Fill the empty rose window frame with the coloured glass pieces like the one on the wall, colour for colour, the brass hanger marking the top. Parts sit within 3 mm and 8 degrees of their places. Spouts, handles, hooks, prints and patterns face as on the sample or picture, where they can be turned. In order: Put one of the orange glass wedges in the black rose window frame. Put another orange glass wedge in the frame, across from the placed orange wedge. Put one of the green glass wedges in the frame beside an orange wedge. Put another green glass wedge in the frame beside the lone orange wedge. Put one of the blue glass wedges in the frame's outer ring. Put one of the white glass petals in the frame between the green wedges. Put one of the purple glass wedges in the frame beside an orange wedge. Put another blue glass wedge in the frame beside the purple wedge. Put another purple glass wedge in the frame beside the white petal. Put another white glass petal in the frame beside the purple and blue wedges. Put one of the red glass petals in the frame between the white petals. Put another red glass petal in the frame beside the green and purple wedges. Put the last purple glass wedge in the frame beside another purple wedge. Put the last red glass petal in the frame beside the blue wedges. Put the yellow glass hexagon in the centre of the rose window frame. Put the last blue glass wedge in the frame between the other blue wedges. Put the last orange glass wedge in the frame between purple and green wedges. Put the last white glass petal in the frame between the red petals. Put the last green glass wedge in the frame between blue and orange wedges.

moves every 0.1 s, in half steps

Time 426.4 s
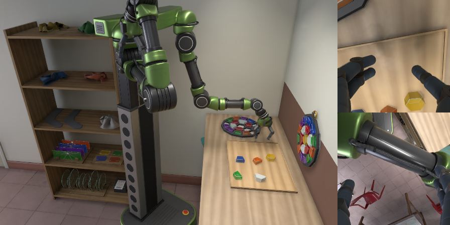C528 R468573508500600500580500439126t500425646i512574647m488574647e493597469 L651745628500600500591500459059t500538645i512463646m488462647e549679642

L510506369498530500500
L510506373498528500500
L510508381498524498500
L507508392500522498500
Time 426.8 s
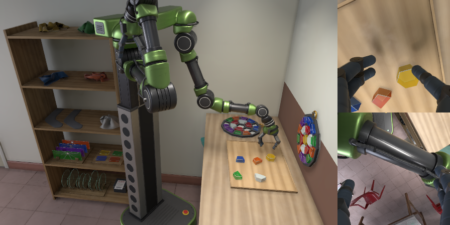C528 R468573508500600500580500439126t500425646i512574647m488574647e493597469 L653746606500600500583500444059t500538645i512463646m488462647e555676636

L506512410500518498500
L503512429498514500500
L501508457
hold
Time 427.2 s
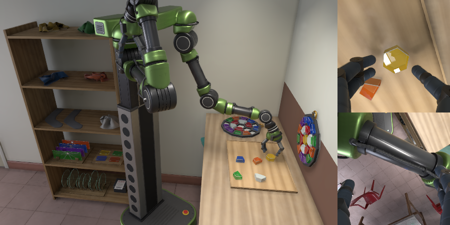C528 R468573508500600500580500439126t500425646i512574647m488574647e493597469 L654748594500600500578500438059t500538645i512463646m488462647e560674632

L500500498
hold
hold
hold
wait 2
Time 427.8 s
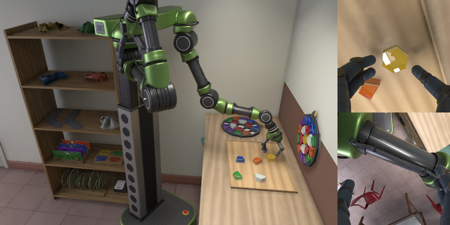C528 R468573508500600500579500439126t500425646i512574647m488574647e493597469 L654748594500600500578500438059t500538645i512463646m488462647e560674631

hold
L499498504
hold
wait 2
L500514502500502500500
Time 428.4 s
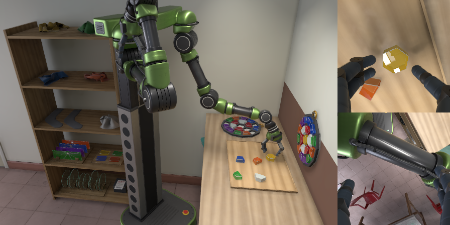C528 R468573508500600500579500439126t500425646i512574647m488574647e493597469 L654748594500600500578500438059t500538645i512463646m488462647e560674632

L502528502
L502534502
L500528502t500496500i500504500m500504500
L500518502t500495500i500505500m500505500
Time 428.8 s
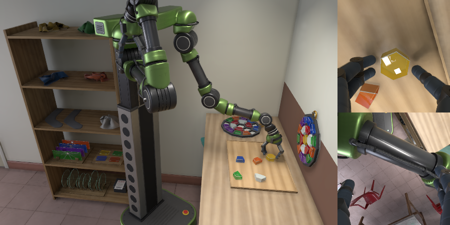C528 R468573508500600500579500439126t500425646i512574647m488574647e493597469 L655753594500600500578500437058t500538645i512463646m488463647e562673631

L498510500t500495500i500505500m500505500
Lt500495500i500505500m500505500
Lt500495500i500505500m500506500
Lt500495500i500505500m500506500
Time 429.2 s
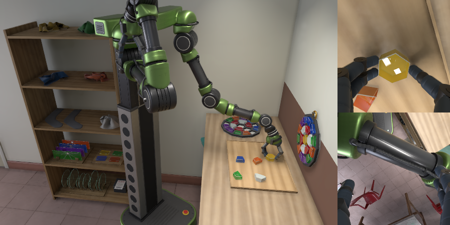C528 R467573508500600500579500439126t500425646i512574647m488574647e493597469 L655755594500600500578500437046t500532646i512469647m488469647e563673631

Lt500498500i500501500m500502500
L498500502t500494499i500504499m500504499
Lt500490498i500507499m500507498
Lt500490497i500507498
L498494502t500489497i500508498m500509498
L498482502t500490498
L498466502
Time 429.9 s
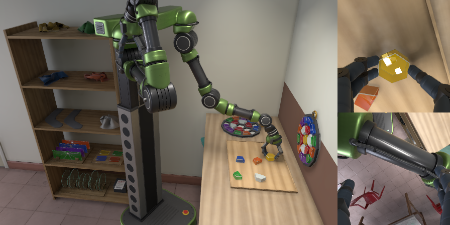C528 R468573508500600500579500439126t500425646i512574647m488574647e493597469 L655754594500600500578500437044t500531645i512469646m488469647e562673631

L498450502i500509498
L496446511500502500500
L492454528
L486466553500504500500
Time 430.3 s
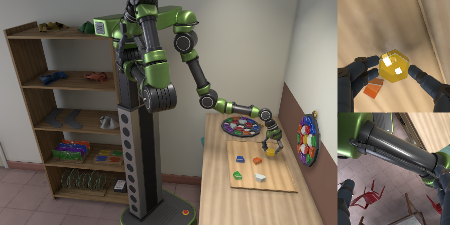C528 R468573508500600500580500439126t500425646i512574647m488574647e493597469 L654745597500600500577500436044t500531645i512470646m488469647e559674632

L482474578500506500500
L475480601500508500500
L472484618500508500500
L468490629500508500500
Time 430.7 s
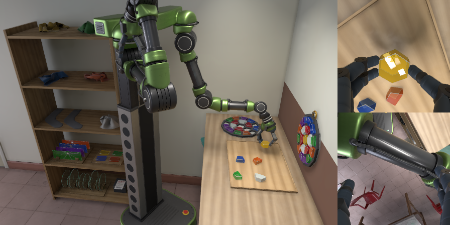C528 R468573508500600500580500439126t500425646i512574647m488574647e493597469 L650742615500600500574500433044t500531645i512470646m488469647e552678639

L468492633500510500500
L468496633500510500500
L468496633500512500500
L466500631502512500500
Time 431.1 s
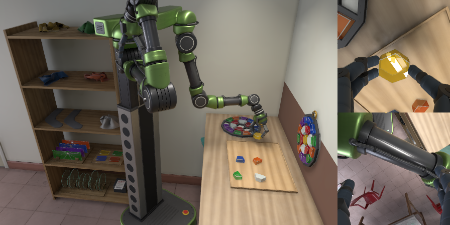C528 R468573508500600500579500439126t500425646i512574647m488574647e493597469 L644741639500600499570499428044t500531645i512470646m488469647e546679645

L468502633502512500500
L468504633502510500500
L468504633500510502500
L466506631500510502500
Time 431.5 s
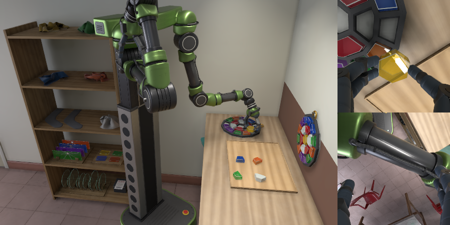C528 R468573508500600500579500439126t500425646i512574647m488574647e493597469 L639742662500600499565499424044t500531645i512470646m488469647e545679649

L466510631500510502500
L469512626502508500500
L470514620502508500500
L474516603500506500500
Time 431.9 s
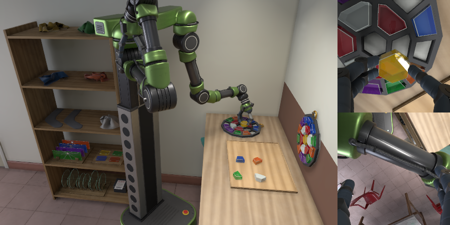C528 R468573508500600500579500439126t500425646i512574647m488574647e493597469 L633745684500600500560499420044t500531645i512470646m488469647e547678656

L477518587500506500500
L483514559
L491508532
hold
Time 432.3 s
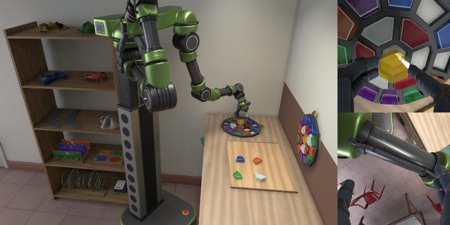C528 R468573508500600500579500439126t500425646i512574647m488574647e493597470 L631748694500600499559499419044t500531645i512470646m488469647e550677661

L498498502
hold
hold
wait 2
L498498498
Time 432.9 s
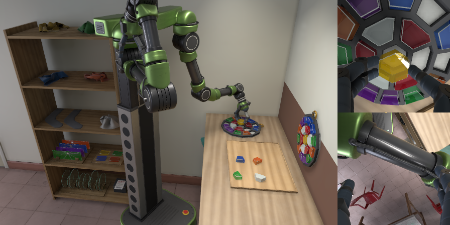C528 R468573508500600500580500439126t500425646i512574647m488574647e493597470 L631748694500600500559500419044t500531645i512470646m488469647e550676661

hold
hold
hold
L498510500
L498524502500498500500
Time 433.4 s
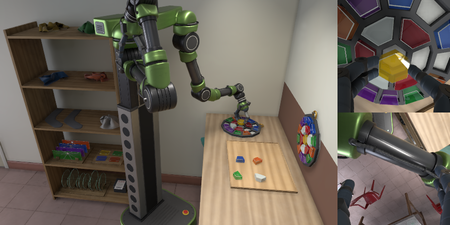C528 R468573508500600500579500439126t500425646i512574647m488574647e493597470 L631748694500600500559500419044t500531645i512470646m488469647e550676661

L498532502
L498532502t500492499i500506499m500507499
L498524500t500497500i500502500m500502500
L498516500t500501500i500499500m500499500
